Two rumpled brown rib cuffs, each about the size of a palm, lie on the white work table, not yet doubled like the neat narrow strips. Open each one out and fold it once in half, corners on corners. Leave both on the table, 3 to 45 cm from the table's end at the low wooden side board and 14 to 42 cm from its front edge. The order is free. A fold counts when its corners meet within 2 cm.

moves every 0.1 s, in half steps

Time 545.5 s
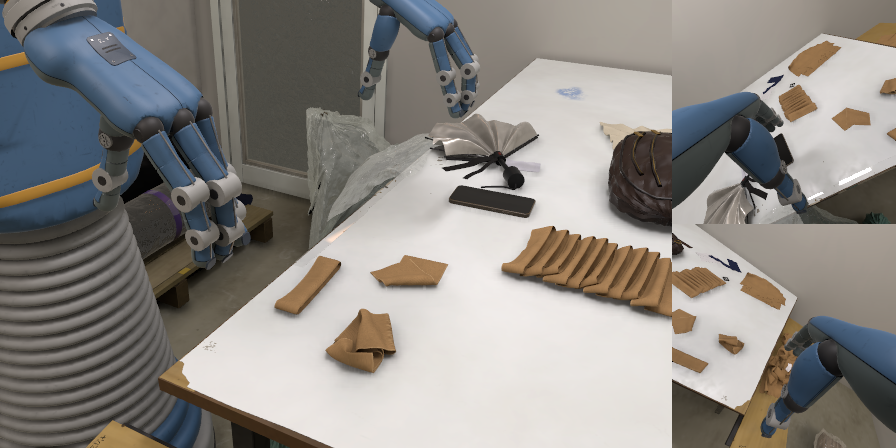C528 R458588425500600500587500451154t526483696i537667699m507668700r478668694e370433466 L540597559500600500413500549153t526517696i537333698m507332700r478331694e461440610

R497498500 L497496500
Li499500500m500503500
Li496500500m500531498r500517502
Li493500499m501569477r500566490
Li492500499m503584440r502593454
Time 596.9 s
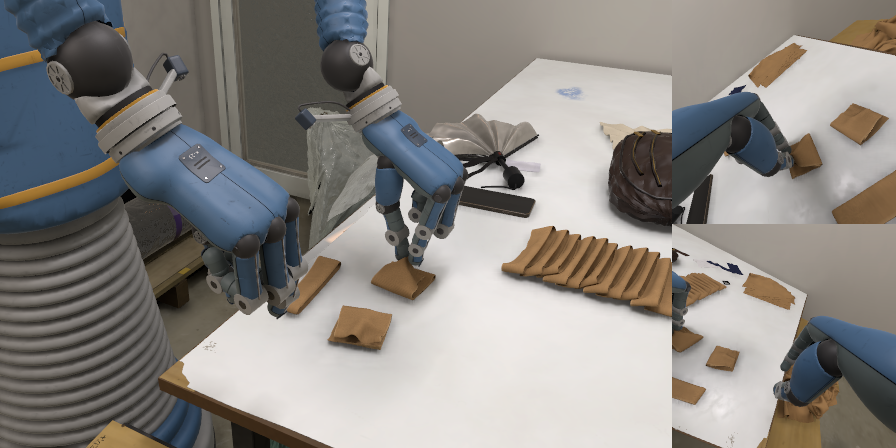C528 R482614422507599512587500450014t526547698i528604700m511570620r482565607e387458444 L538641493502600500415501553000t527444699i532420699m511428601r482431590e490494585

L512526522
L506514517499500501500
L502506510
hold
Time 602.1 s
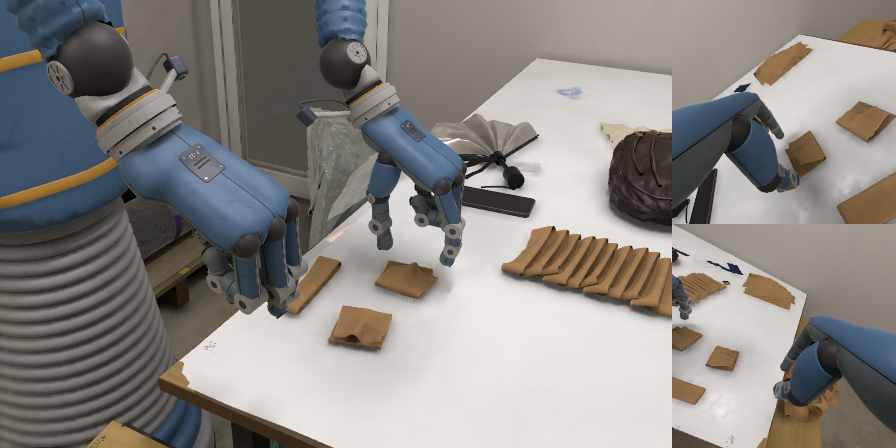C528 R482614422506599512587501450014t526547698i528604700m511570620r482565607e387458444 L539640496503600499413503550054t527480698i526370700m511430619r482435607e491493589

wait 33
L497506500
L498518496500502500500
L497528494
L498532493500504500500
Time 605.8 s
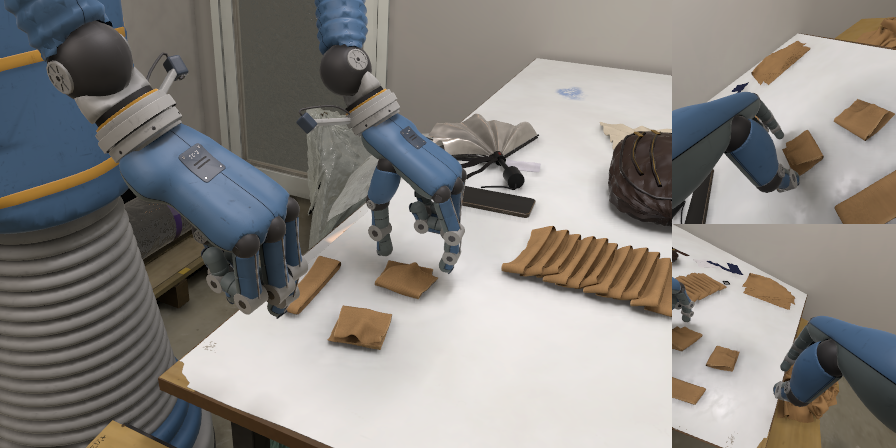C528 R482614422507599512587500450014t526547698i528604700m511570620r482565607e387458444 L538643495502600499414502551054t527480698i526370700m511430619r482435607e492495588

L497528497500502500500
L499522501
hold
L499504504
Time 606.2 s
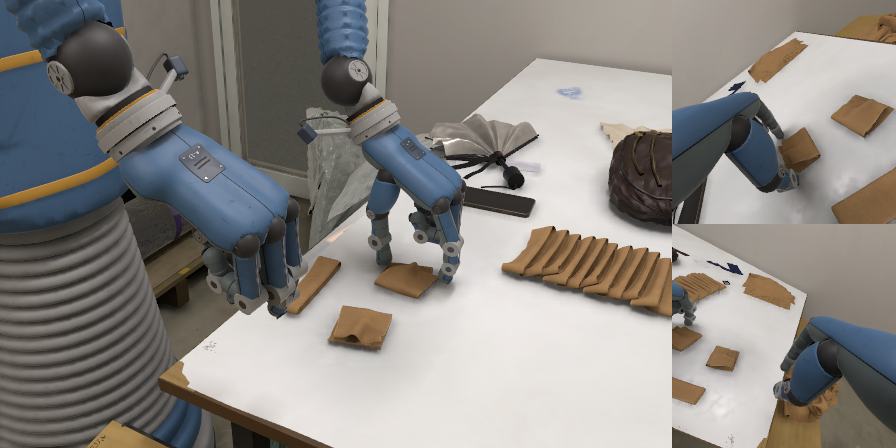C528 R482614422507599512587500450014t526547698i528604700m511570620r482565607e387458444 L538647495502600499414502551054t527480698i526370700m511430619r482435607e492499587

hold
hold
Lt499490500i500504500
Lt500494500i500505500
Lt500490499i500503499m500500499r500500499
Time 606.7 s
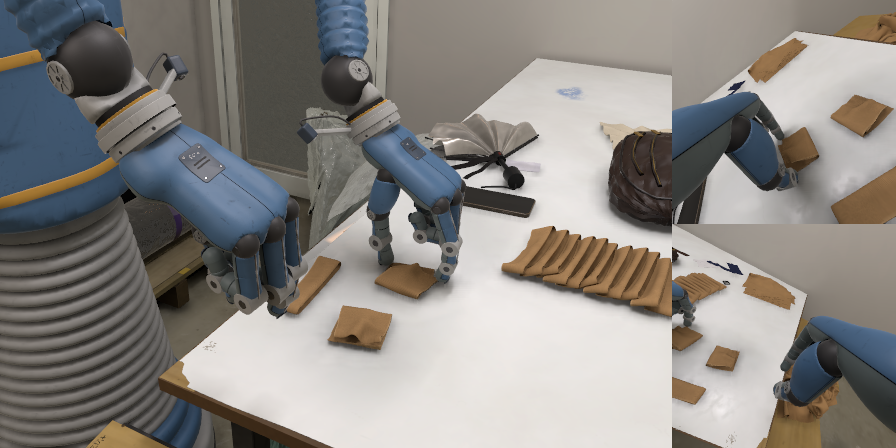C528 R482614423506599512587501450014t526547698i528604700m511570620r482565607e387458444 L538647495501600499414501551048t526476698i526374700m511430619r482435607e492499587

L500502503t501488499i501506499m500500496r500500496
Lt501484498i501510499m500501495r500500495
Lt501486498i501510499m500501495r500500495
Lt501488499i501509499m500500495r500500495
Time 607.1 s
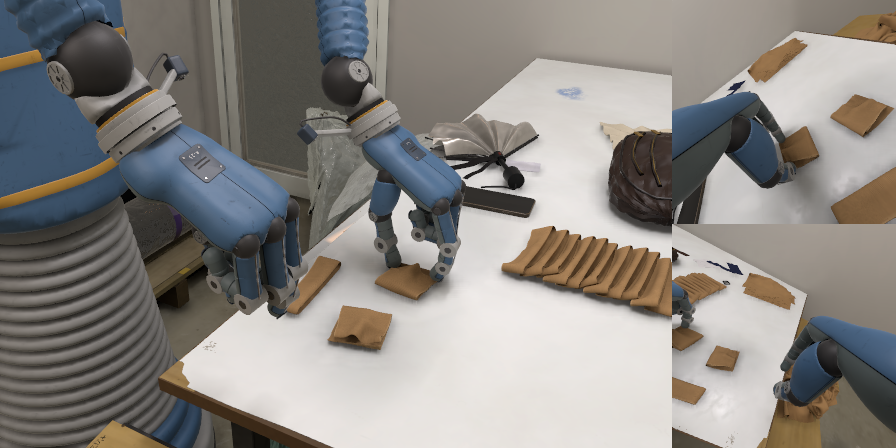C528 R482614422506599512587501450014t526547698i528604700m511570620r482565607e387458444 L538647495502600499414502551027t527461696i527384699m511430613r482435601e492499587

Lt500492500i500506500m500500495r500500495
Lt500496500i500502500m500500495r500499496
Lt500498501m500500495r500499496
Lt500500501i500499501m500500495r500499496
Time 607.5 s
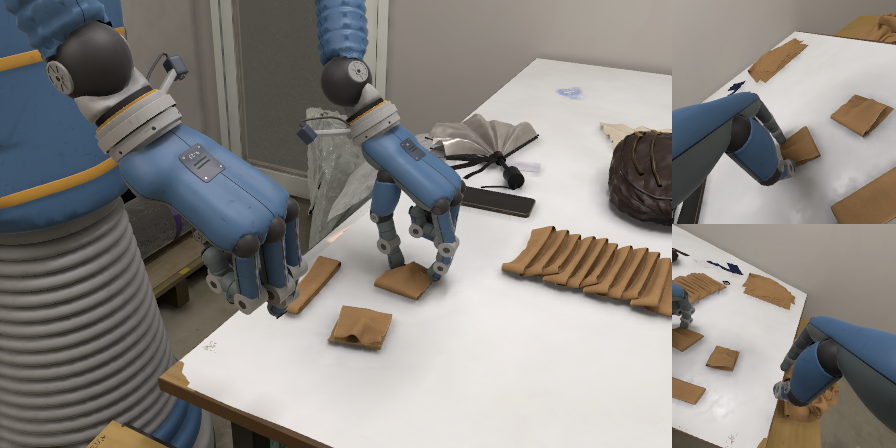C528 R482614422506599512587501450014t526547698i528604700m511570620r482565607e387458444 L538647495502600499414502551021t527456697i528388699m511430606r482434595e492499587

Lt500501501m500499498r500498498
Li500499501m500499502r500499501
Lm500500505r500500504
Lm500500505r500501505
